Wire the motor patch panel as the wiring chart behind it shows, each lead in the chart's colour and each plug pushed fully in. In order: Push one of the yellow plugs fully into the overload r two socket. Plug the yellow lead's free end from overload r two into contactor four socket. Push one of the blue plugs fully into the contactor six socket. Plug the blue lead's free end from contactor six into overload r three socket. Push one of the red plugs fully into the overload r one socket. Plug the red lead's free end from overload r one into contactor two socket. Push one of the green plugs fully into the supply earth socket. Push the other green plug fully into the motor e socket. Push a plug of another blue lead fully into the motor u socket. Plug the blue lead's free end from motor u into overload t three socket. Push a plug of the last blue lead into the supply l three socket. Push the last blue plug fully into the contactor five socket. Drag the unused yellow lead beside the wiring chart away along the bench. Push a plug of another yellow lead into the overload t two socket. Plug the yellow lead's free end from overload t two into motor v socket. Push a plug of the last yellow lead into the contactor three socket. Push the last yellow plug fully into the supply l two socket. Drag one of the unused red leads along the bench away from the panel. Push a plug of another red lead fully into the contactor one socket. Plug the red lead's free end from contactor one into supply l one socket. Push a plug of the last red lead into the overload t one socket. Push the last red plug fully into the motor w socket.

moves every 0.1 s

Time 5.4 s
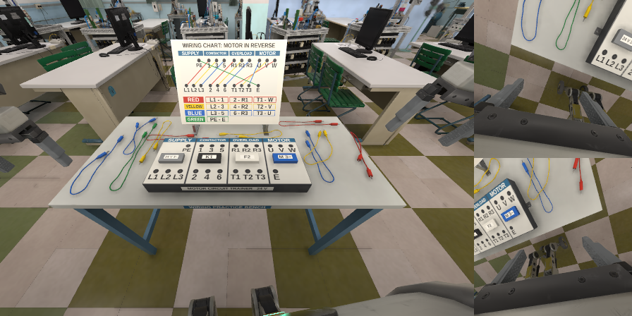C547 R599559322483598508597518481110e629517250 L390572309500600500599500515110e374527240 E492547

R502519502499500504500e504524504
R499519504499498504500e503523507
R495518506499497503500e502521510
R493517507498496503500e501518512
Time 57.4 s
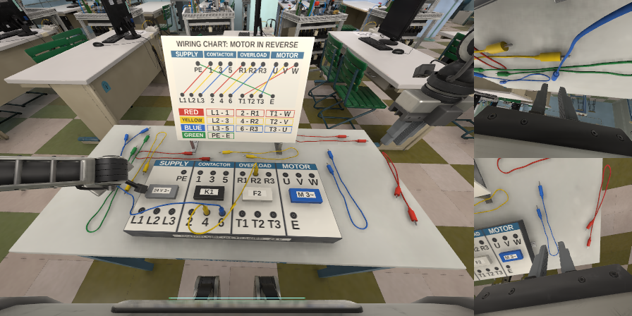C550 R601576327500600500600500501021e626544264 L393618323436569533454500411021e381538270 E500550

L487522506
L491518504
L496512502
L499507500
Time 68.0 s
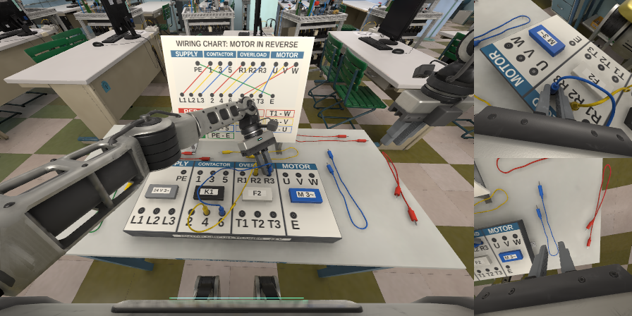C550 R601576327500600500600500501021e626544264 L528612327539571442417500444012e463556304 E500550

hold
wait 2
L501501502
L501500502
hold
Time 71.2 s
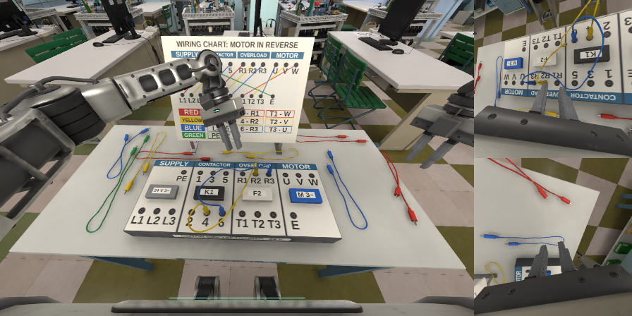C550 R615583316493597476539481410021e628543258 L500588332532583455413544520021e428543307 E500550

R513506490491530493500 L462498497513527490500
R513506489491530492500e501497499 L462498498513527491500
R512507489491529491500e502492497 L462498498514528491500
R513506490491529491500e501493500 L462498497513528492500
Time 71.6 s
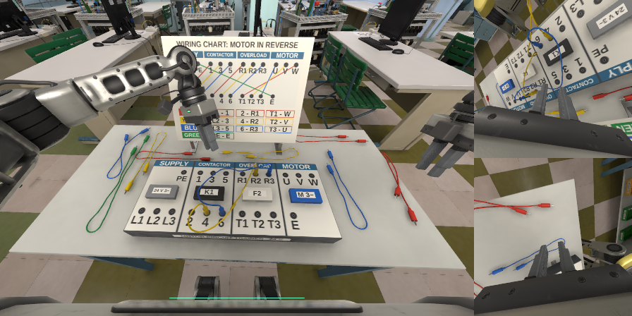C550 R622586310490593466489465407021e629542257 L481587331526589462440546565021e415543302 E500550

R513506490490529490500e501493499 L462498497513528492500
R513507489490528489500e501493500 L463498498512529493500
R512507490490528489500e500496501 L462498498512529494500
R511508491490528489500e499498502 L462497498511529494500
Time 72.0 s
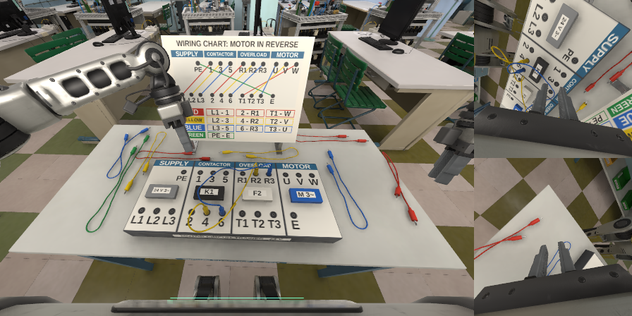C550 R627589306488590457447458427021e629539258 L465586329521593469477535591021e403542295 E500550

R510510491489528488500e499498504 L462498498511530494500
R509511492489527486500e499498506 L462498498511530495500
R509512493489526486500 L462497498510530496500
R508512493489526486500 L462497498510531497500
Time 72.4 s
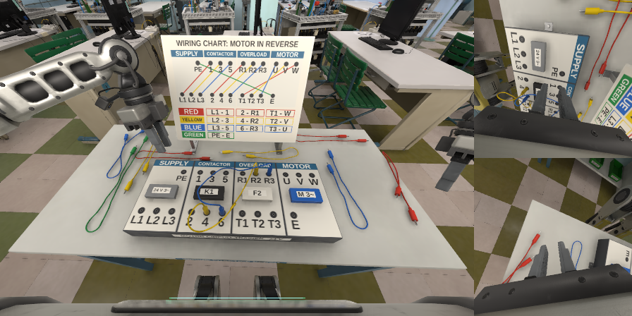C550 R631593303485585449416462461021e628538260 L449585328516596476521520596021e393540287 E500550

R508513493489526485500 L462497498510531497500
R508514493489525484500e497501509 L462498497509531498500
R508514493489524484500 L462498498509531499500
R507515494490522485500 L462498498508531499500
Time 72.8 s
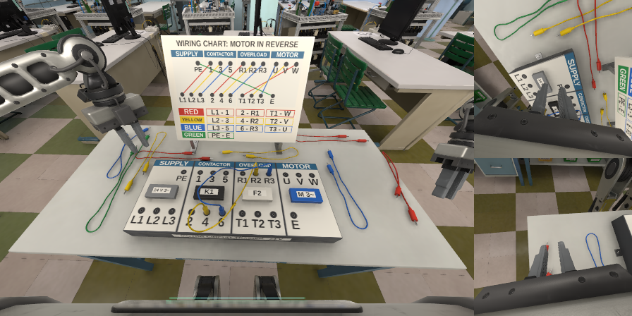C550 R635599300483579441402480501021e627540264 L433584327510598484562506578021e386539277 E500550

R506517494491519487500 L462497498508531500500
R505518496493514489500 L462497498507531500500
R504518497495510492500 L462497498507531501500
R502516499497506495500 L463497498507531502500
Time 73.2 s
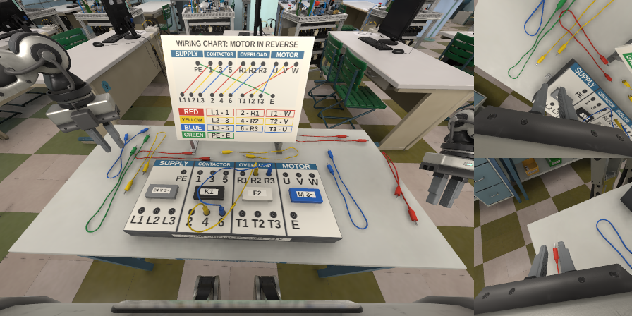C550 R637606298482575436403498524021e625543267 L416582326505600492590499543021e380537267 E500550

R501513499498503498500 L466495498506529502500
R500508500 L471492498504525502500
R500504500 L477490499503520502500
L485490500503513501500
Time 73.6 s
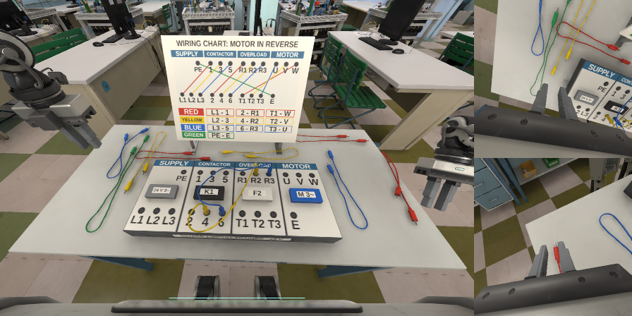C550 R637610297482574436404500527021e624545269 L404579325500600498600500508021e377536260 E500550

L491491500502507501500
L497494500
L499496500
hold
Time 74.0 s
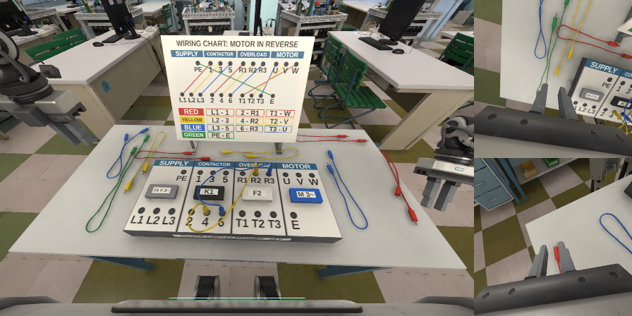C550 R637610297482574436404500527021e624545269 L401577325499600500600501501021e376535259 E500550

hold
hold
R500505500
R500511500
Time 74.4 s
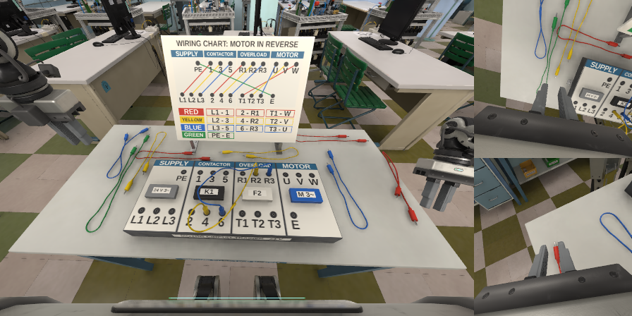C550 R637612297482574436404500527021e624545269 L401576325499600500600501502021e376535259 E500550

R499520500500501500500
R499525500
R500525500
R500521500
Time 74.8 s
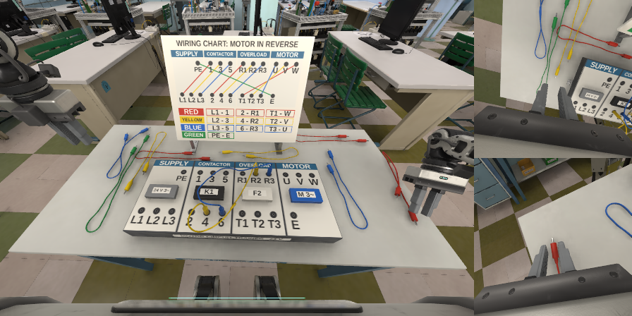C550 R637621297481574436404500528021e621550272 L401576325499600500600501502021e376535259 E500550

R500514500
R500507501
R500502501
hold
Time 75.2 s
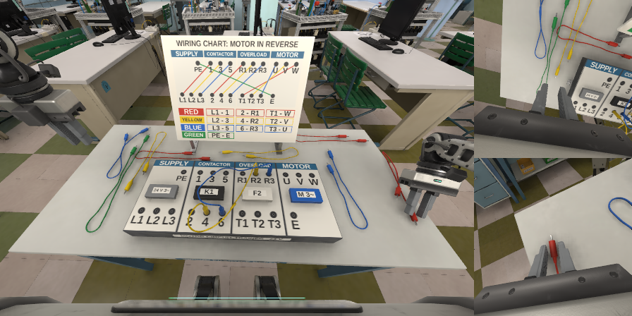C550 R637624298481574436404500528021e619552274 L401576325499600500600501502021e376535259 E500550

R500500500500501500490
hold
R500500500500500500500
hold
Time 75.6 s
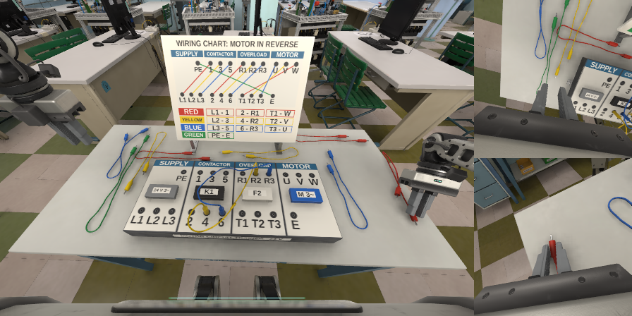C550 R637624298481574436404500529013e619552274 L401576325499600500600501502021e376535259 E500550

hold
R500503500
R500505500
R500507500
R500509500
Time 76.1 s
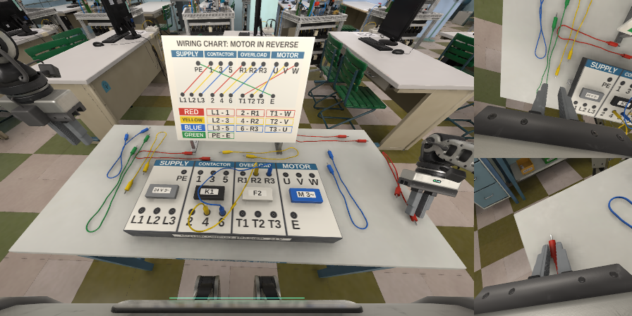C550 R637625298481574436404500529014e619553275 L401576325499600500600501502021e376535259 E500550

hold
R500505499501500500493
R500505499500500500493
R500505499500500500494
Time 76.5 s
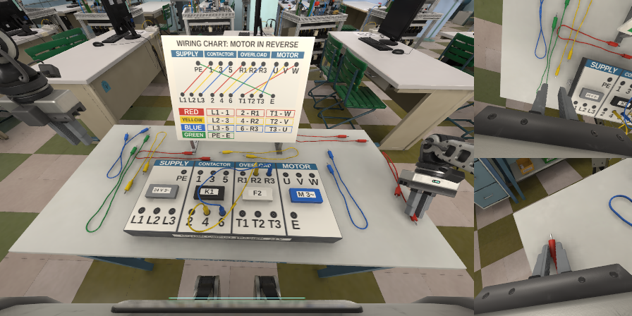C550 R637625298481574436404500529012e618553275 L401577325499600500600501502021e376535259 E500550

hold
hold
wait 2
R500501499
R499495499
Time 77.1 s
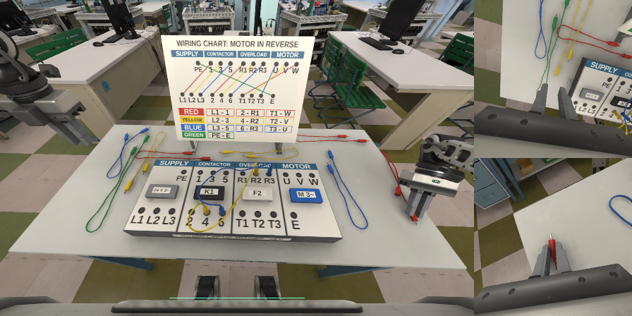C550 R637625298481574436404500529012e618553275 L401576325499600500600501502021e376535259 E500550

R497484500502500500500
R493472501504500499500
R486464503507500497500
R479459504510500496500
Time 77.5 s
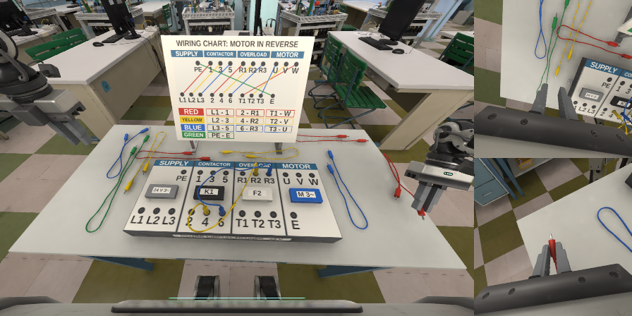C550 R634615298483578440404501528012e625546266 L401576325499600500600501502021e376535259 E500550

R473456505513500496500
R469456506514501495500
R465460507515501495500
R462466507515500495500
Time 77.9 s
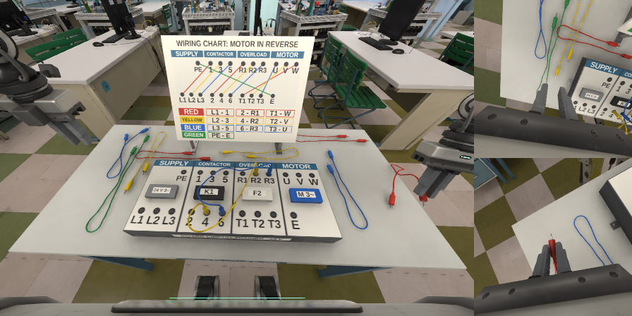C550 R621597301489590458404502529012e631537252 L401576325499600500600501502021e376535259 E500550

R457476508515500495500
R451486509516500496500
R447494509516500496500
R445499509516501495500
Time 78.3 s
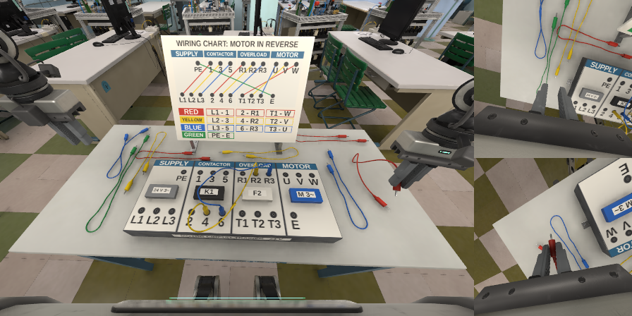C550 R598590304498599484405503530012e631535248 L401576325499600500600501502021e376535259 E500550

R444501510515501495500
R443501510515500495500e496503524
R444500510516500495500
R444500510516500495500
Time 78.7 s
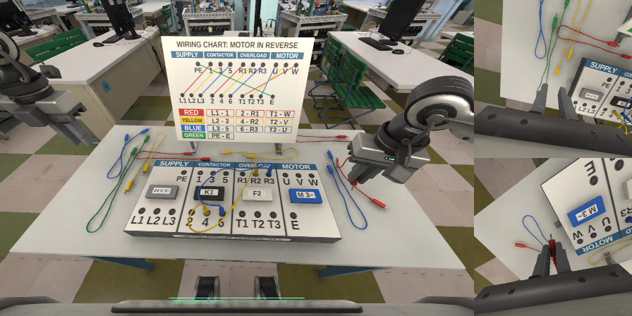C550 R574590308506600507405503531012e629537259 L401577325499600500600501502021e376535259 E500550

R444500509516501496500
R444500509516501496500
R445499509516500495500e463512558
R445499510516500495500e453511559
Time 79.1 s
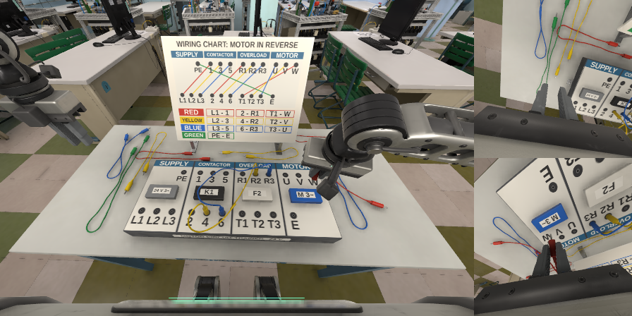C550 R553590312511596527405503531012e617542281 L401577325499600500600501502021e376535259 E500550

R444498510516501495500e444505558
R443498509516501496500e435493554
R444498509516500495500e427479548
R444498509516500495500e422472539
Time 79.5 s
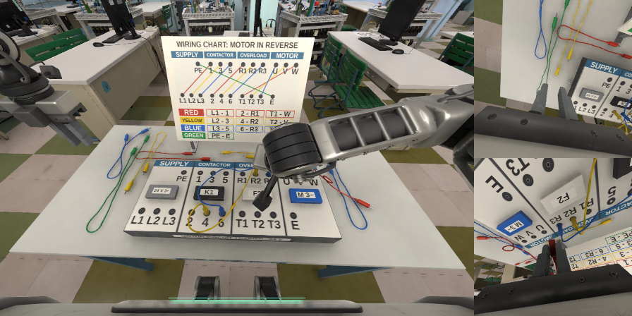C550 R527589316520584551406502533012e590540303 L401577325499600500600501502021e376535259 E500550

R446500508516500495500e419469528
R449503507515500496500e422469516
R458511506512500497500e430478505
R468520505509500497500e443491499
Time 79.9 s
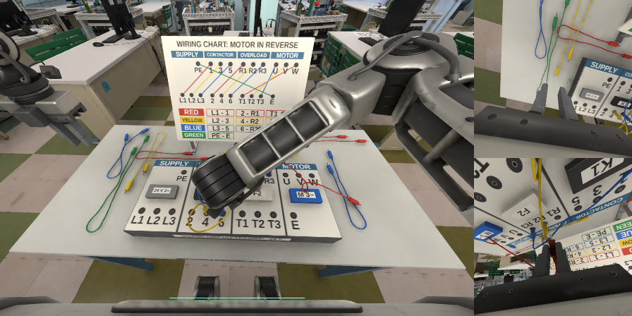C550 R507593319525570567406501534012e557528311 L401577325499600500600501502021e376535259 E500550

R481527503506499498500e463504498
R492530502503499500500
R499526503
R502519506
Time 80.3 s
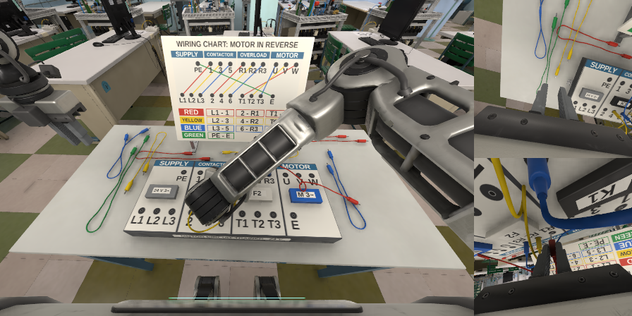C550 R503603320525567570406500533012e547532310 L401577325499600500600501502021e376535259 E500550

R504510511
R505505514
R505501514
R505499512
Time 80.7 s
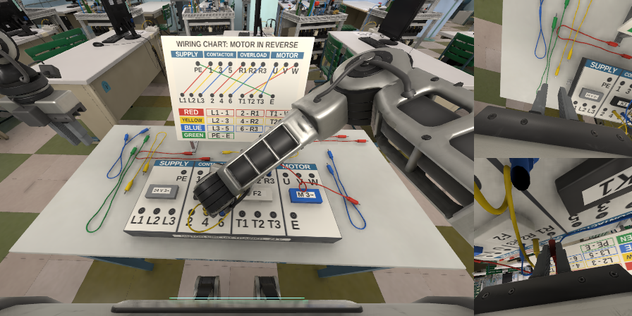C550 R505606326525567570406500533012e549533311 L401577325499600500600501502021e376535259 E500550

R503499508
R502500505
hold
hold
